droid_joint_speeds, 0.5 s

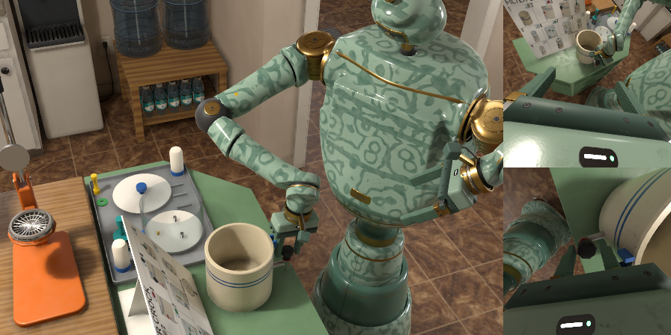R joints 77 24 -107 116 90 -97 -113, 339 -82 92, 11 -7 -99, 86 -49 13, 43. L joints 58 78 -25 135 -86 81 -35, 333 200 440, 26 -70 -66, -94 -35 0, 110. Torso joints 448. Base. Camera 1227 512 1266, -59 -48 -65, -64 77 2

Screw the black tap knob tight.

[-0.04, 0.11, 0.11, -0.08, 0.15, 0.17, -0.83, 0.66, -0.01, 0.01, 0.00, 0.00, 0.01, -0.01, -0.01, 0.00, 0.000, 0.000, 0.000, 0.000]
